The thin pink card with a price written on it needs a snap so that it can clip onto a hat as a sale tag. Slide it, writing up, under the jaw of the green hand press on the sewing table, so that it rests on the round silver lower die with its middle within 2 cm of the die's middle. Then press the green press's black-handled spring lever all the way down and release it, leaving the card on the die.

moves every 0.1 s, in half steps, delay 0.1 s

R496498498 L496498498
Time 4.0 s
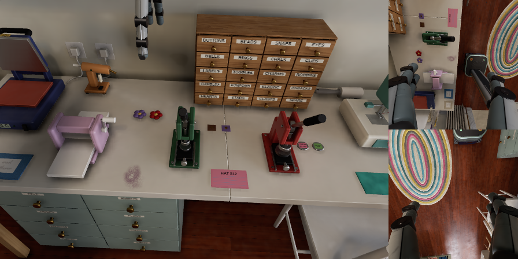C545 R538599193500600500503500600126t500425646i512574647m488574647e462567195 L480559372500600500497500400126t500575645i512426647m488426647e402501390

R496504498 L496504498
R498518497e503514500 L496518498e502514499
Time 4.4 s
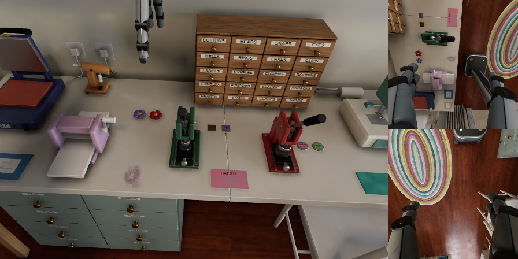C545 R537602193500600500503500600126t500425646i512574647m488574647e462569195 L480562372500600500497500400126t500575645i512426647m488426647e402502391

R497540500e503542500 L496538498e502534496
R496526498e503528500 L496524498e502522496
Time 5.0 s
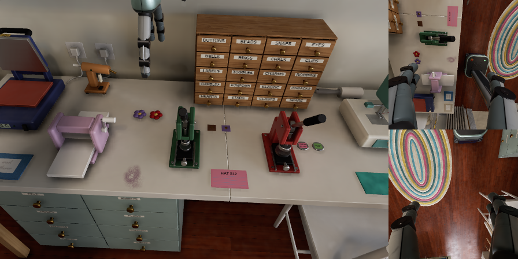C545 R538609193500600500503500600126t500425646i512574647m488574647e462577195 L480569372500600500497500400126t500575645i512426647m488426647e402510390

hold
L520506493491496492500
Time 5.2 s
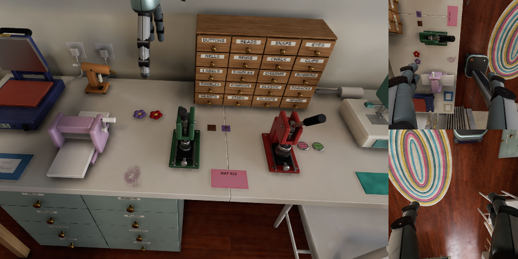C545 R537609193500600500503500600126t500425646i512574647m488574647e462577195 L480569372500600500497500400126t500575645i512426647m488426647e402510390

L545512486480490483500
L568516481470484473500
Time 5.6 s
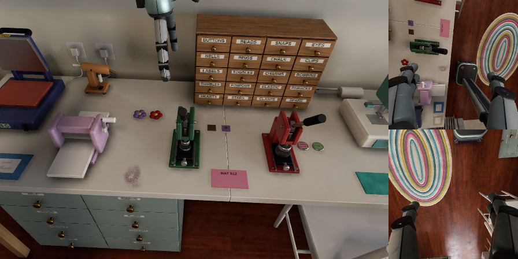C545 R538609193500600500503500600126t500425646i512574647m488574647e462577195 L491572369514598484503484401126t500575645i512426647m488426647e404511390

L586520475458482461500
L582520473457482460500
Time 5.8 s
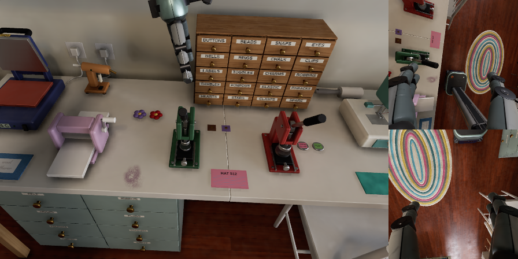C545 R538609193500600500503500600126t500425646i512574647m488574647e462577195 L501574366527592471506469405126t500575645i512426647m488426647e405514391

L577518472457482460500
L566516475460482460500
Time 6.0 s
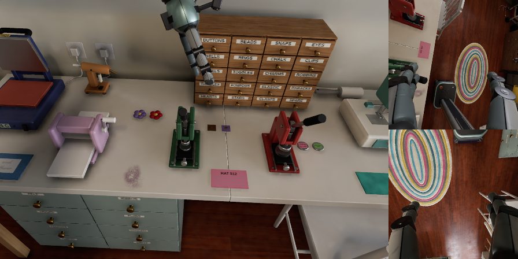C545 R538609193500600500503500600126t500425646i512574647m488574647e462577195 L510576363540582460507454412126t500575645i512426647m488426647e407518392

L559516475460480460500
L550516477459478459500
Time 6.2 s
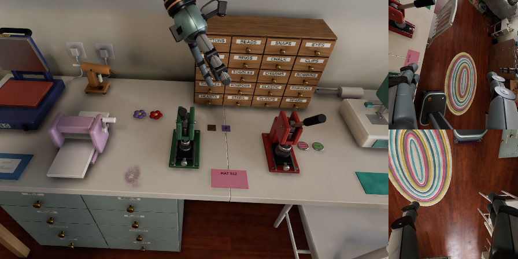C545 R538609193500600500503500600126t500425646i512574647m488574647e462577195 L517578361553570452506441420126t500575645i512426647m488426647e407523394

L540516477460478460500e483602510
L533516478461476462500e484590505
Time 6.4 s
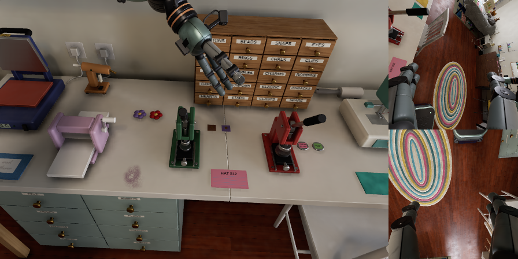C545 R538609193500600500503500600126t500425646i512574647m488574647e462577195 L523579358566554448502429430126t500575645i512426647m488426647e406532395

L525514484464472465500e483588498
L520512483463468468500e478610491
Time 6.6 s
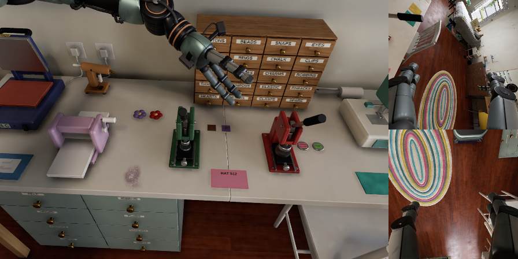C545 R538609193500600500503500600126t500425646i512574647m488574647e462577195 L527581357576538447499420440126t500575645i512426647m488426647e405541396

L516508485464466469500
L513506488464464472500
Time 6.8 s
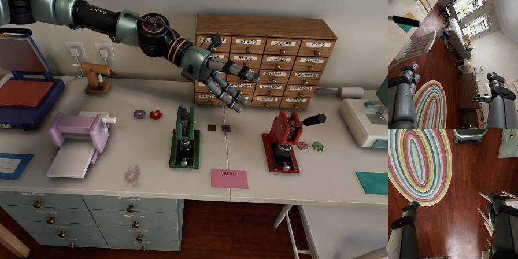C545 R538609193500600500503500600126t500425646i512574647m488574647e462577195 L529582355583526451497414448126t500575645i512426647m488426647e403552395

L512506493464462475500
L512510499466460481500
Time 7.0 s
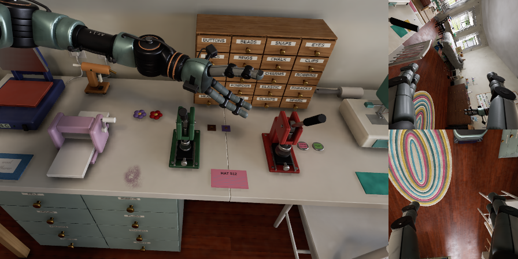C545 R538609193500600500503500600126t500425646i512574647m488574647e462577195 L532583354592509462493408462126t500575645i512426647m488426647e400565392

L515514504464456485500
L517524510462456493500
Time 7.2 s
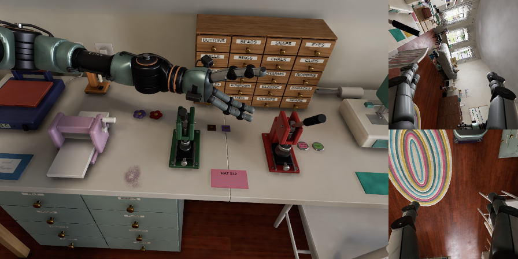C545 R538609193500600500503500600126t500425646i512574647m488574647e462577195 L533584355596501472492405470126t500575645i512426647m488426647e399578387

L521534512464456502500
L524550515464458509500
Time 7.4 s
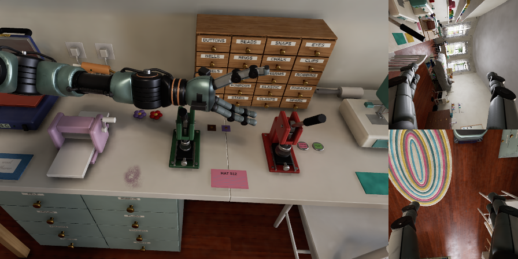C545 R538609193500600500503500600126t500425646i512574647m488574647e462577195 L536587357600496491494401485126t500575645i512426647m488426647e399591378

L526566515464460515500
L528582514464462522500
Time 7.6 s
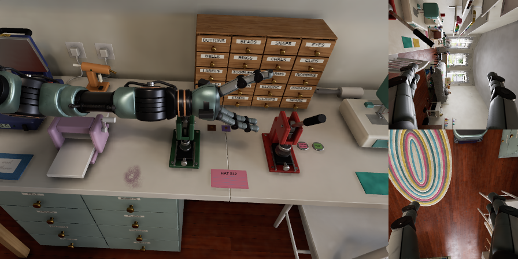C545 R538609193500600500503500600126t500425646i512574647m488574647e462577195 L539593359600500507500400497126t500575645i512426647m488426647e402600369

L530596510464466529500
L525606504468472534500
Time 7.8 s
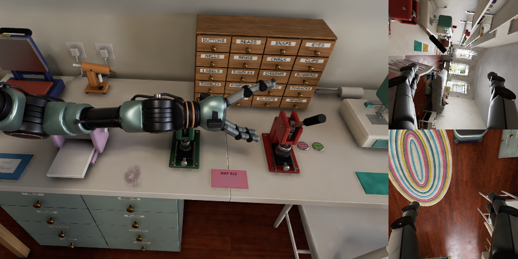C545 R538609193500600500503500600126t500425646i512574647m488574647e462577195 L543602360598510519508401511126t500575645i512426647m488426647e406607359

L520614500469474536500
L512616499471476537500
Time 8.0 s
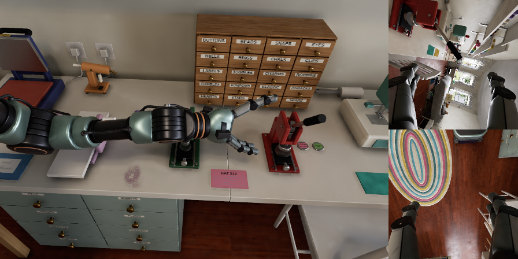C545 R538609193500600500503500600126t500425646i512574647m488574647e462577195 L546614361593525526519405523126t500575645i512426647m488426647e411611351

L505616496473478540500
L496616495476480541500
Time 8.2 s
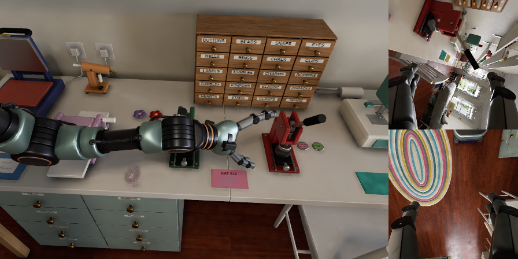C545 R538609193500600500503500600126t500425646i512574647m488574647e462577195 L547627361587540530529411534126t500575645i512426647m488426647e415612345

L488616494476480541500
L476614495477480542500
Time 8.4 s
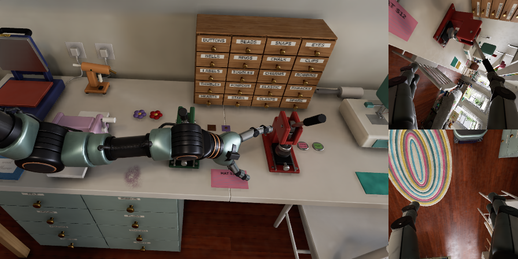C545 R538609193500600500503500600126t500425646i512574647m488574647e462577195 L546637360580551532537417542126t500575645i512426647m488426647e420613340

L466614495478480544500
L455612497479478546500
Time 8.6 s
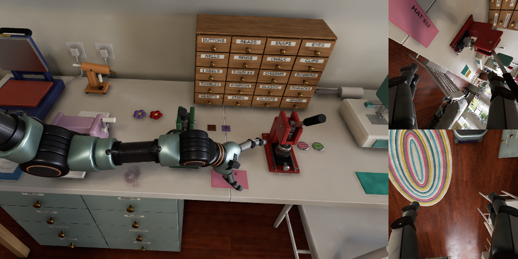C545 R538609193500600500503500600126t500425646i512574647m488574647e462577195 L543652360566568532547429553126t500575645i512426647m488426647e424612337

L446606498481478544500
L440590500484480542500
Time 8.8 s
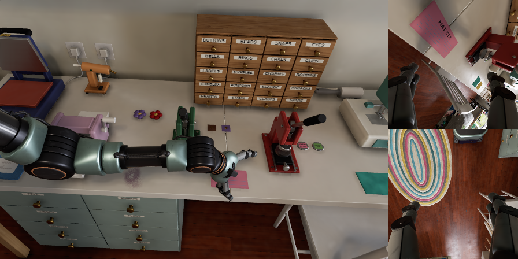C545 R538609193500600500503500600126t500425646i512574647m488574647e462577195 L538664360551580532553441561126t500575645i512426647m488426647e428611335

L438578501487480540500
L450554503492484529500
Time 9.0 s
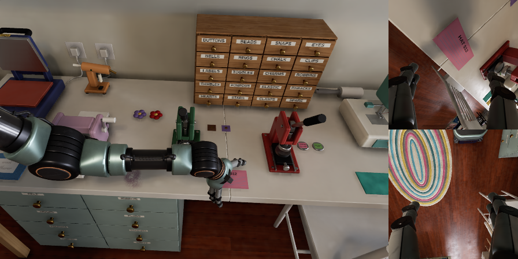C545 R538609193500600500503500600126t500425646i512574647m488574647e462577195 L532674360537588531556453568126t500575645i512426647m488426647e431610334

L458540501494488522500
L476518501497494512500
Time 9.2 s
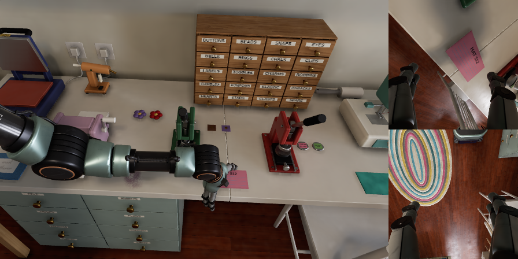C545 R538609193500600500503500600126t500425646i512574647m488574647e462577195 L527680360527592530556460572126t500575645i512426647m488426647e433608334

hold
hold
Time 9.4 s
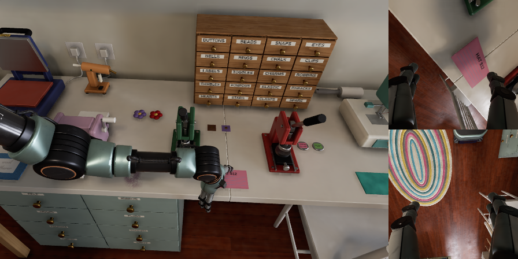C545 R538609193500600500503500600126t500425646i512574647m488574647e462577195 L525682360522593530557463573126t500575645i512426647m488426647e434608333

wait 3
L497494500
hold
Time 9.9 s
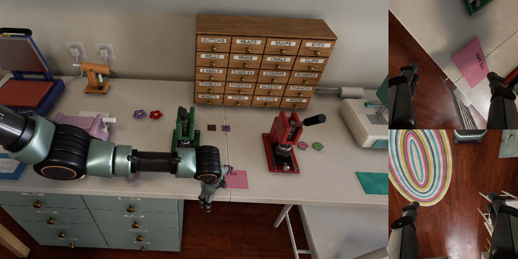C545 R538609193500600500503500600126t500425646i512574647m488574647e462577195 L525681360522593530557463573126t500575645i512426647m488426647e435608333

hold
hold
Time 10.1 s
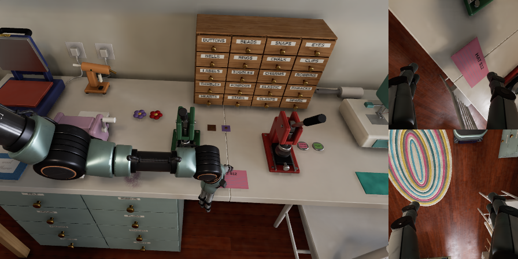C545 R538609193500600500503500600126t500425646i512574647m488574647e462577195 L525681360522593530557463573126t500575645i512426647m488426647e434608334

L497518500
L498540501
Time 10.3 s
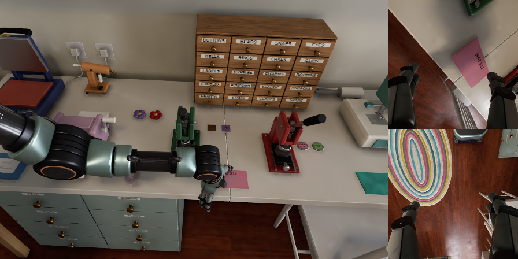C545 R538609193500600500503500600126t500425646i512574647m488574647e462577195 L525681360522593530557463573126t500575645i512426647m488426647e434608334

L499548498
L499542498
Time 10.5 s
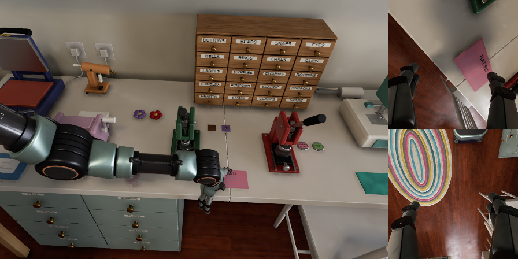C545 R538609193500600500503500600126t500425646i512574647m488574647e462577195 L525686361522593530557463573126t500575645i512426647m488426647e436607333

L499528498
L495520496
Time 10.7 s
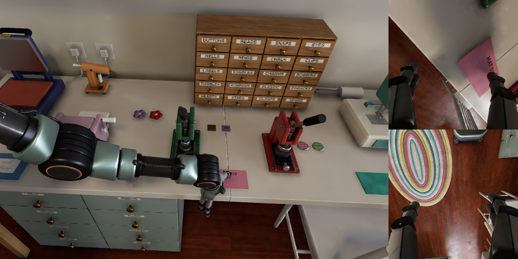C545 R538609193500600500503500600126t500425646i512574647m488574647e462577195 L525691360522593530557463574126t500575645i512426647m488426647e438606332

L483508490
L466500485
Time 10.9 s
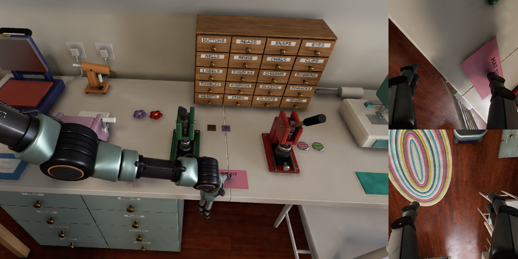C545 R538609193500600500503500600126t500425646i512574647m488574647e462577195 L525693360522593530557463573126t500575645i512426647m488426647e440605331

L444498482
L428498484
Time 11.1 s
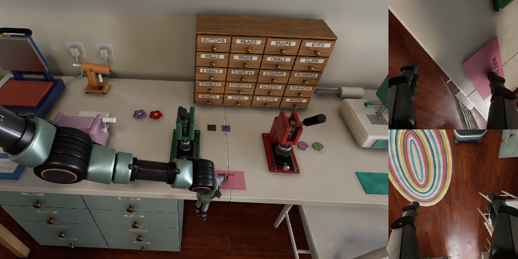C545 R538609193500600500503500600126t500425646i512574647m488574647e462577195 L521693359522593530557463573126t500576645i512426647m488426647e436608331

L416498491
L412498499
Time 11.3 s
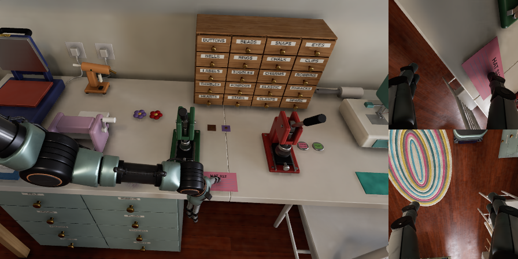C545 R538609193500600500503500600126t500425646i512574647m488574647e462577195 L513693357522593530557463573126t500576645i512426647m488426647e427612332

L408498501
L410498503
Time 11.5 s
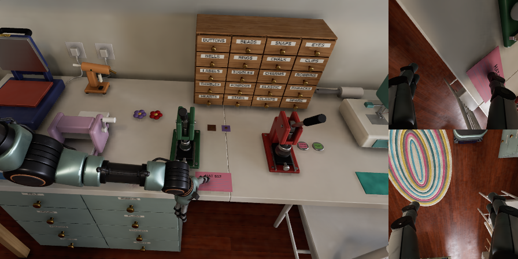C545 R537609193500600500503500600126t500425646i512574647m488574647e462577195 L506693357522593530557463573126t500575645i512426647m488426647e417616334

L408498504
L408500501
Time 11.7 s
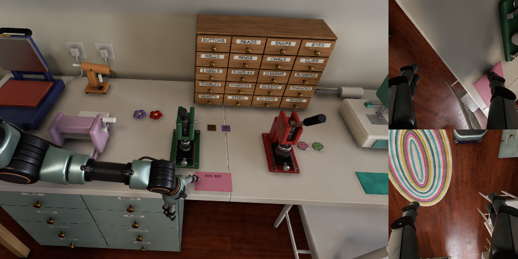C545 R538609193500600500503500600126t500425646i512574647m488574647e462577195 L495693358523593530557463573126t500575645i512426647m488426647e407617336

L408498504
L410498507
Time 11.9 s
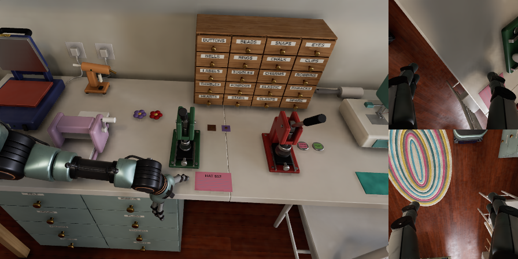C545 R538609193500600500503500600126t500425646i512574647m488574647e462577195 L488693358523593530557463573126t500575645i512426647m488426647e398617338

L424498509
L440496507
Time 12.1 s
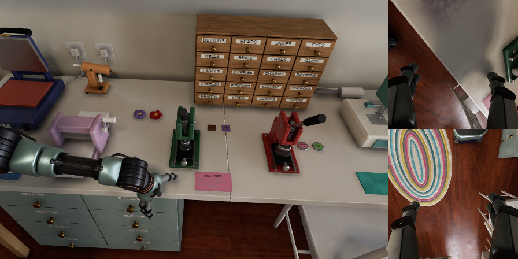C545 R537609193500600500503500600126t500425646i512574647m488574647e462577195 L477692359522593530557463573126t500575645i512426647m488426647e389616342

L466480505
L488466501
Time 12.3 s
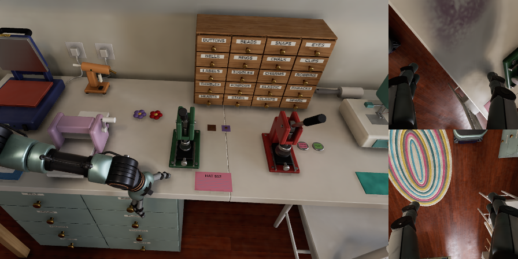C545 R537609193500600500503500600126t500425646i512574647m488574647e462577195 L472692360522593530557463573126t500575645i512426647m488426647e383615344

L497470500
hold
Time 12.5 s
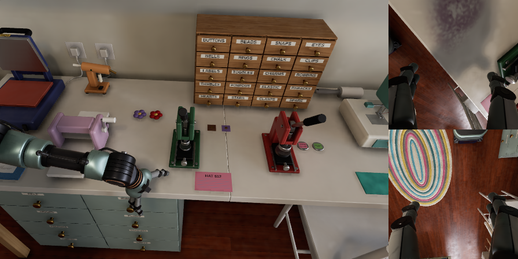C545 R538609193500600500503500600126t500425646i512574647m488574647e463577195 L471688360523593530557463573126t500575645i512426647m488426647e381613346

hold
hold
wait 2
